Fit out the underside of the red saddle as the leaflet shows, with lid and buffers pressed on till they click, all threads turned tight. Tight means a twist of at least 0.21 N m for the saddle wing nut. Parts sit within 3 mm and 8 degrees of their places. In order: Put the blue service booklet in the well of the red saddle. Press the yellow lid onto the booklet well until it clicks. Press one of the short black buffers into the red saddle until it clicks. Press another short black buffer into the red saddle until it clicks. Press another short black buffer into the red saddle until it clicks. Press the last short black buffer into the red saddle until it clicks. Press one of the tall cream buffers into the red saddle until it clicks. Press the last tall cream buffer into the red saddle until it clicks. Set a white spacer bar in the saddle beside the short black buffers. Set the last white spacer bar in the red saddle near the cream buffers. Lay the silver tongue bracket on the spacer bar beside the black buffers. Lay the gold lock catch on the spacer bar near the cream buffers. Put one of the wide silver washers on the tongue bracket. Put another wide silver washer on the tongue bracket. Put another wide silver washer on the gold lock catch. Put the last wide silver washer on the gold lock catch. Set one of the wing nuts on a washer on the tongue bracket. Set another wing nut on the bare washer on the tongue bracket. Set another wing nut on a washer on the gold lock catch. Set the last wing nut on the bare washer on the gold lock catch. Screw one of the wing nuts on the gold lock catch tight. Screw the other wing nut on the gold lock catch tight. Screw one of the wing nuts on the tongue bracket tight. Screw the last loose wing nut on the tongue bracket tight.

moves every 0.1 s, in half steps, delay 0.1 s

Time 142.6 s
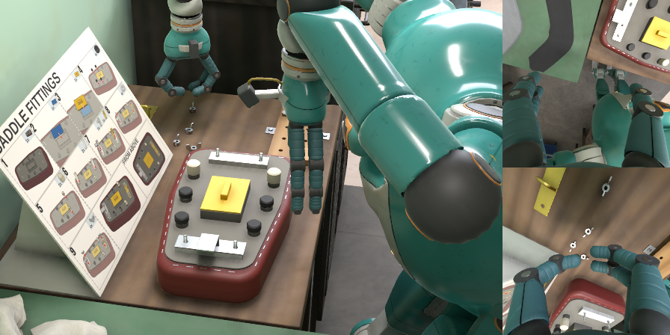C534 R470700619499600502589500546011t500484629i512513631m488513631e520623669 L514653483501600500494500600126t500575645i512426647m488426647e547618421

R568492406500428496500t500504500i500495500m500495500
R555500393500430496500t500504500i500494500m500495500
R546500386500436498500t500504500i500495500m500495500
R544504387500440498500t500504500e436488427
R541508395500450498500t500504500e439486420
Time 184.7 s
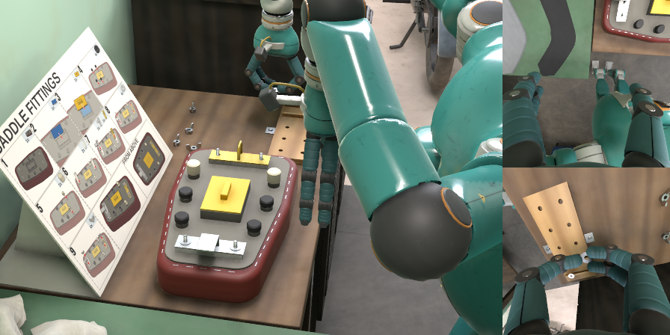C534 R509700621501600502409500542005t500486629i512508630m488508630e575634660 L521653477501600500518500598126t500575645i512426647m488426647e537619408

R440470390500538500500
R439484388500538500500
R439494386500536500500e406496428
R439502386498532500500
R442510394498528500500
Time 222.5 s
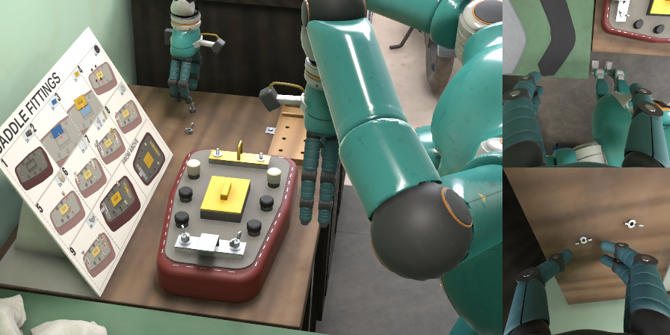C534 R465713646501600501470501405042t500470646i512529646m488529646e539643637 L521653477501600500518500598126t500575645i512426647m488426647e537619408

R500500500
R500500500
hold
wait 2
R502518498
R506536497502498498500
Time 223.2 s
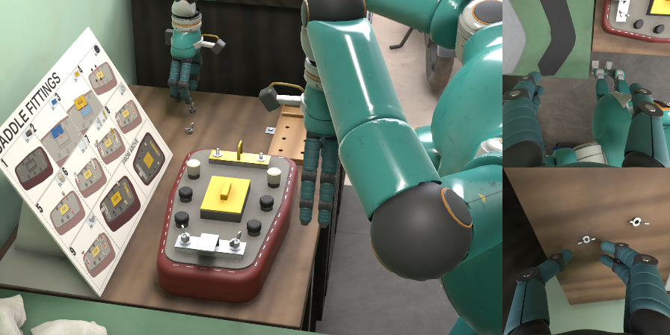C534 R465713646500600501470501405042t500470646i512529646m488529646e539644638 L521653477501600500518500598126t500575645i512426647m488426647e537619408

R506544499
R500536500500500500500
R500520500
hold
R500502500
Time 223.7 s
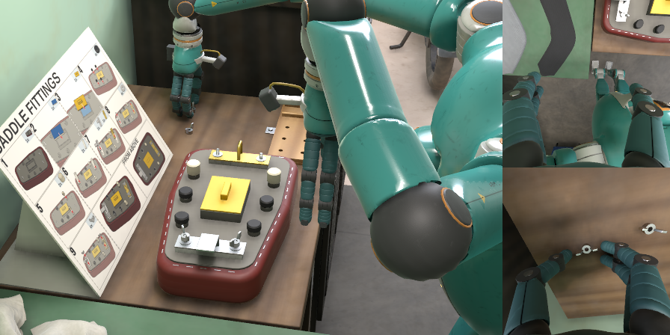C534 R466722646501600501470501405042t500470646i512529646m488528646e538648638 L521653477501600500518500598126t500575645i512426647m488426647e537619408

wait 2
R500498500500502500500t500509500i500493501m500492501
R500496500t500512500i500489500m500489500
R500496500500502500500i500489500m500489500
Rt500504499i500497499m500497499
Rt500504498i500497499m500499499
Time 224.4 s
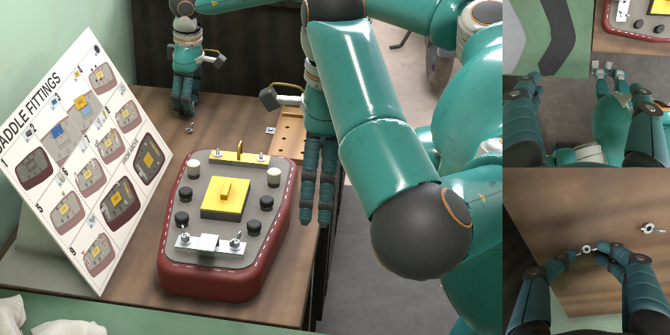C534 R466722646501600501469501405027t500478646i512523647m488521647e539647638 L521653477501600500518500598126t500575645i512426647m488426647e537619408

Rt500506498i500494498m500497499
hold
hold
R503480488500498500500t500504499m500499500e504478502
R507460471
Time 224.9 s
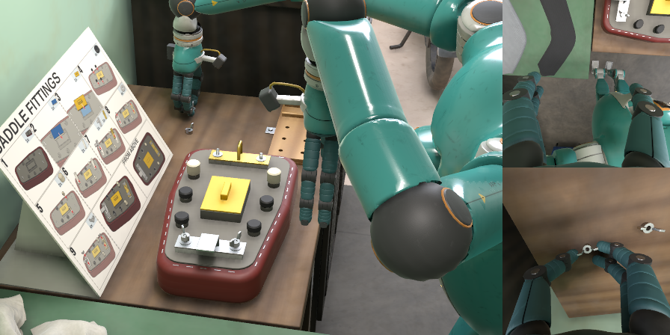C534 R466721646501600501469501405022t500480645i512523647m488516646e539647638 L521653477501600500518500598126t500575645i512426647m488426647e537619408

R510442447500494500500
R518438426500488498500
R518432411500484500500
R520432407500482500500
R522438403498480498500
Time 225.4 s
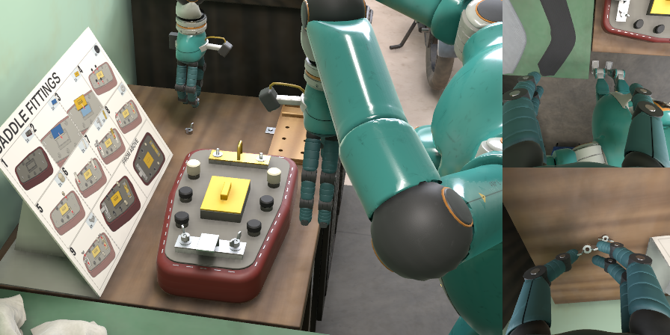C534 R469707630500600502477502403022t500480645i512523647m488516646e542635640 L521653477501600500518500598126t500575645i512426647m488426647e537619408

R523446397498478498500
R524460391500478500500
R524472389500480500500
R526486387498480498500e480478468
R526496387498482498500
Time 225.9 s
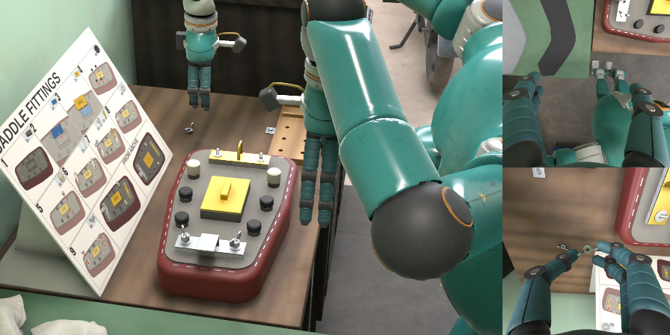C534 R476694602500600502496502400022t500480645i512523647m488516646e542627636 L521653477501600500518500598126t500575645i512426647m488426647e537619408

R523504395500484500500
R520508407500488500500
R515516432498492498500
R509516455
R504510479500498500500
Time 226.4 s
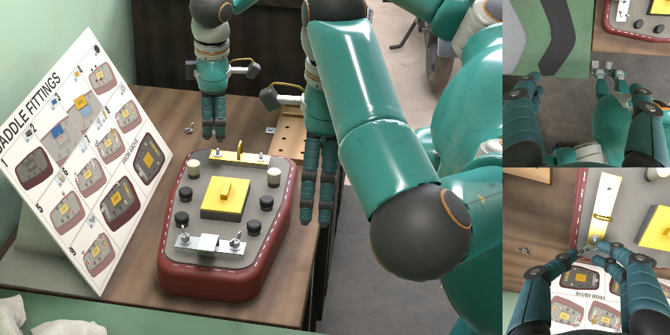C534 R481695577500600501509501400022t500480645i512523647m488516646e535624627 L521653477501600500518500598126t500575645i512426647m488426647e537619408

R501504494500498500500
hold
hold
hold
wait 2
R498508502498500500500
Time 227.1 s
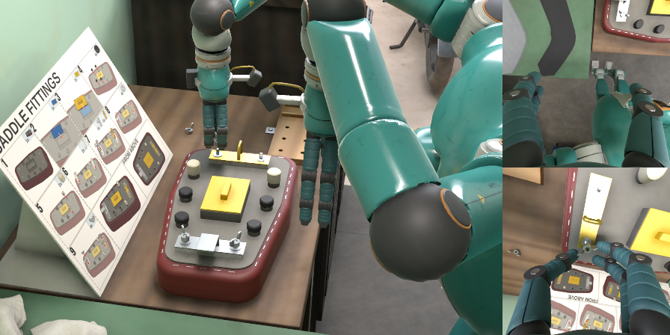C534 R482697574501600501510501401022t500480645i512523647m488516646e534625625 L521653477501600500518500598126t500575645i512426647m488426647e537619408

R498518504
R498524502498500500500
R500522500
hold
R500504500
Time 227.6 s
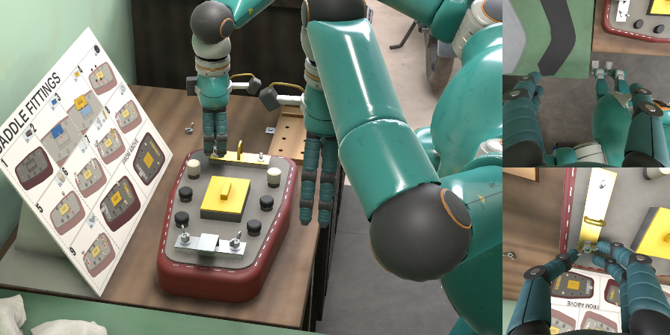C534 R482701574501600500510499401022t500480645i512523647m488516646e534627626 L521653477501600500518500598126t500575645i512426647m488426647e537619408

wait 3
Rt500502499i500497499
R500500502t500501500i500499500
R500498502t500498500i500501500m500502500
Rt500497500i500503500m500503500
R500496500t500495500i500504500m500505500
R500494500t500491500i500508499m500510500
R498476502i500505500m500510501
R497460510500492500500i500501500
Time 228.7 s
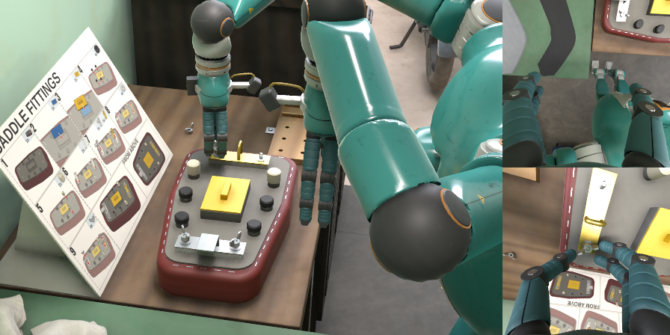C534 R482700574500600500510500401032t500475645i512528647m488521646e534627626 L521653477501600500518500598126t500575645i512426647m488426647e537619408

R486466542500462500500
R478486575500428500500
R475500585502408500500m500501500
R477504579502400500500
R481512568502398500500e510516519
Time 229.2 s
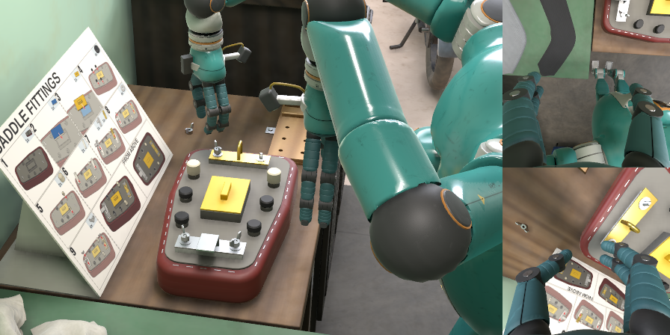C534 R478694587501600500553499415042t500470645i512529647m488528646e538628632 L521653477501600500518500598126t500575645i512426647m488426647e537619408

R483518562502398502500e510514517
R482524560500398502500
R482534560500398500500
R482536558502398502500
R484538558502398502500
